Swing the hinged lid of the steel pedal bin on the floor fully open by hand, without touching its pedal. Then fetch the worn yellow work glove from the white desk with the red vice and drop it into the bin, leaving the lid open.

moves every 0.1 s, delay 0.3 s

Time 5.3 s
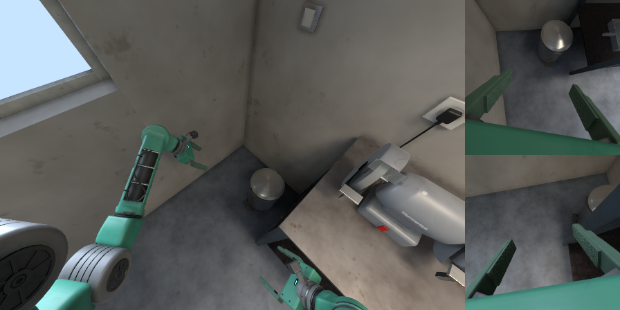C557 R532662242455579540566499575104e494619149 L463656345548586517534499406104e422608240 E549558

hold
B500500497
B500500488
B499500475
B499500462
B498499450
B498499440
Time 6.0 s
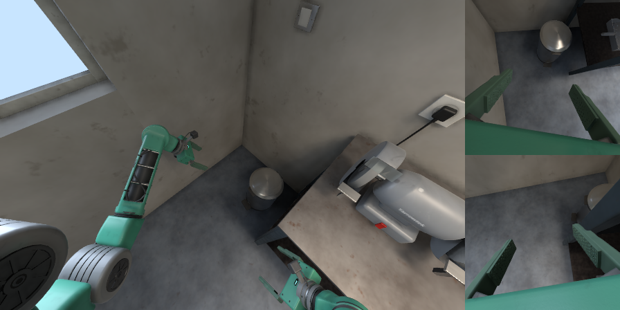C557 R532662242455579540566499575104e495619150 L463656345548586517534499406104e422608240 E549558

B498499432
B498500427
B498500422
B497499420
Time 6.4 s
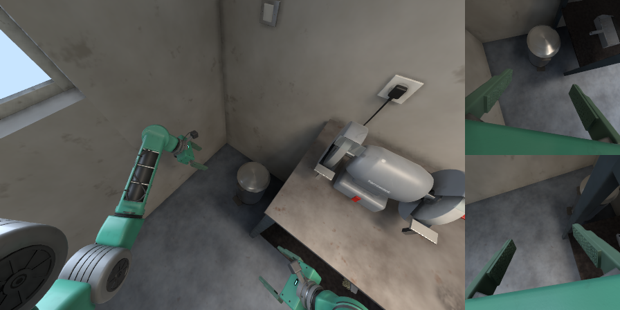C557 R532662242455579540566499575104e495619150 L463656345548586517534499406104e421608239 E549558

B497499422
B498499424
B498500429
B498500435
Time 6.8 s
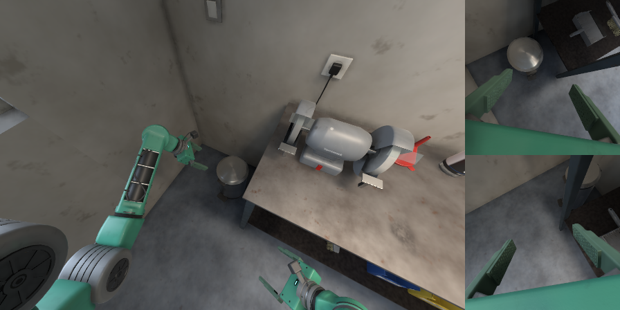C557 R532662242455579541566499575104e496619150 L463656345548586517534499406104e421608239 E549558

B498499444
B499499455
B499500466
B499500478
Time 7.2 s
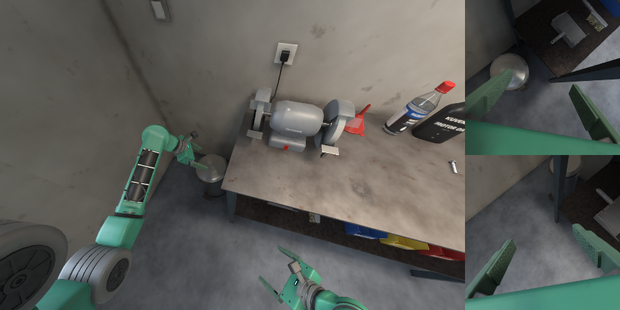C557 R532662242455579541566499575104e495619150 L463656345548586517534499406104e421608239 E549558

hold
hold
hold
hold
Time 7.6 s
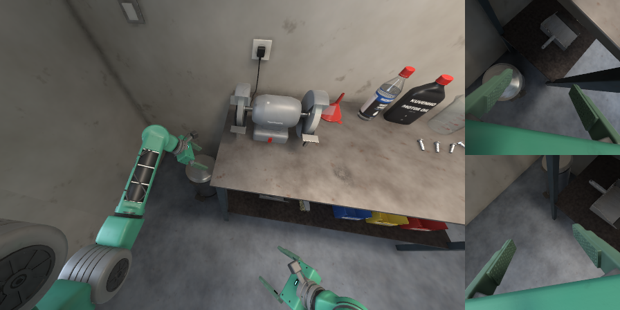C557 R532662242455579541566499575104e494619149 L463656345548586517534499406104e422608240 E549558

hold
hold
hold
R500504500e500504500 L500504500e500504500
R500512500e500512500 L500512500e500512500
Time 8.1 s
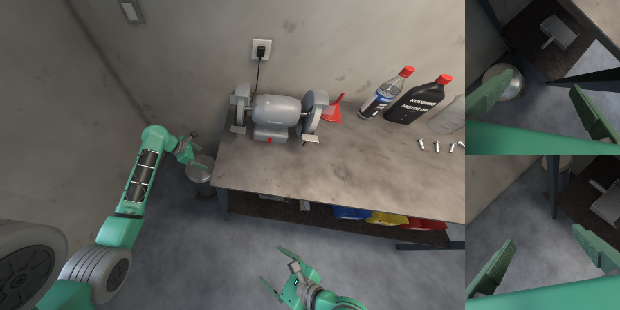C557 R532662242455579540566499575104e494619149 L463656345548586517534499406104e422608240 E549558

R500521500e500520500 L500521500e500520500
R500527500e500524500 L500527500e500524500
R500529500e500525500 L500529500e500525500
R500528500e500525500 L500528500e500526500
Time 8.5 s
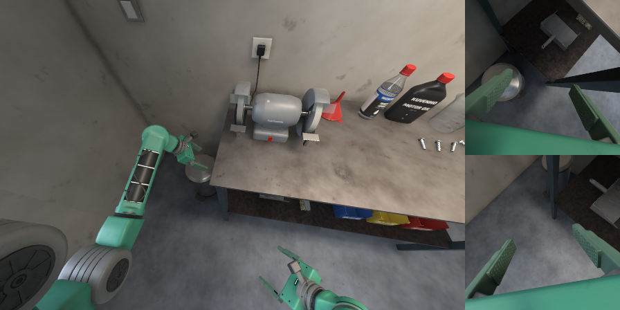C557 R532662242455579540566499575104e494618149 L463657345548586517534499406104e422607240 E549558

R500526500e500525500 L500526500e500525500
R500524500e500525500 L500524500e500525500
R500524500e500525500 L500524500e500525500
R500523500e500525500 L500523500e500525500
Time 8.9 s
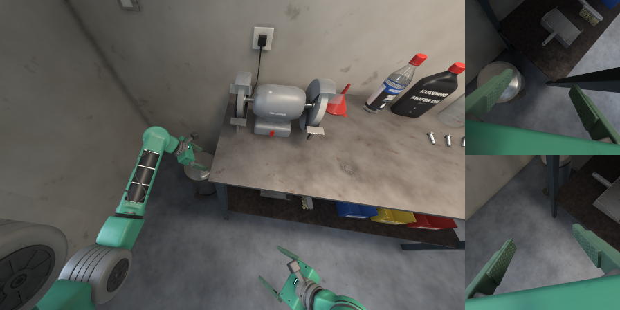C557 R532663242455579540566499575104e494618149 L463658345548586517534499406104e422607240 E549558

R500519500e500524500 L500519500e500523500
R500511500e500516500 L500511500e500516500
R500504500
hold
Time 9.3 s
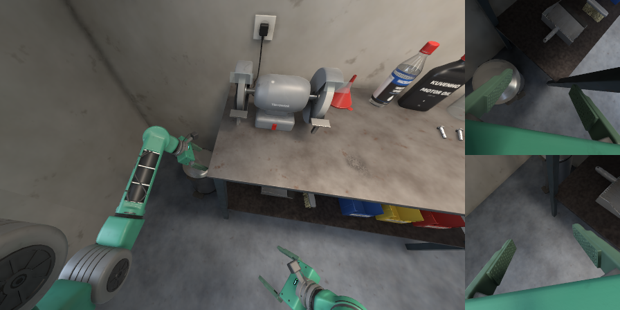C557 R532663242455579540566499575104e494618149 L463658345548586517534499406104e422607240 E549558

hold
hold
hold
L493514500501496499491
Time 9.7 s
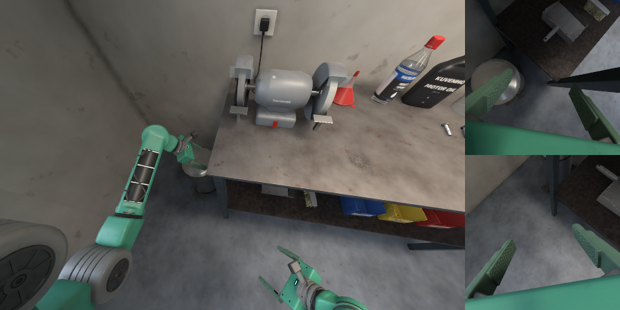C557 R532662242455579540566499575104e494619149 L463656345548586517534499406104e422608240 E549558

L486529500501491499478
L479544499502487498500
L477548499502485498467
L475551499503484498500
L475551500503484498469
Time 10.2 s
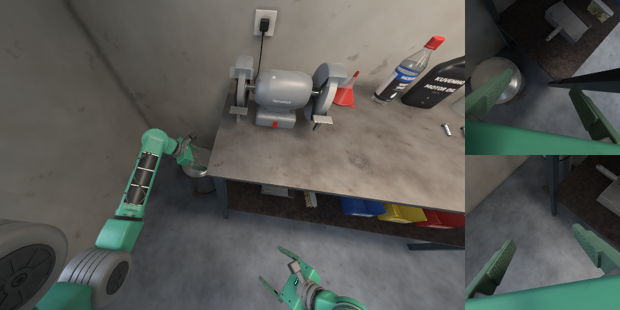C557 R532662242455579541566499575104e494619149 L461661345548586520539500408103e422609238 E549558

L475552500503485498500
L474551500503484498474
L474551500503484498500
L474551499503484498480
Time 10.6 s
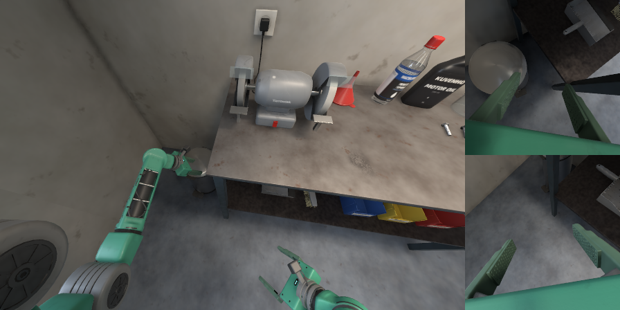C557 R532662242455579540566499575104e494619149 L452680344545583532557501418070e422612231 E549558

L474552499503484498500
L473551499503484498480
L473552500503484498500
L473552500503484498481
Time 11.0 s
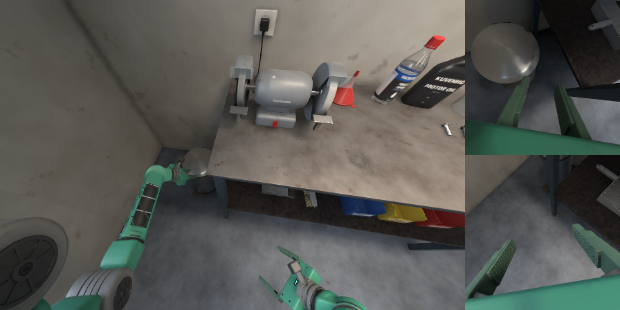C557 R532662242455579540566499575104e494619149 L442700344540581543572501431039e424616228 E549558

L473551499503484498500
L474548499502484498488
L478541499502487499500
L482533499502489499500
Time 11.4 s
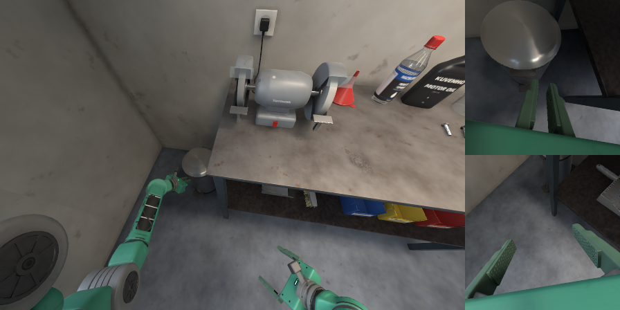C557 R532662242455579540566499575104e494619149 L432720344532578554585501447012e425621230 E549558

L490519500501494500500
hold
hold
hold
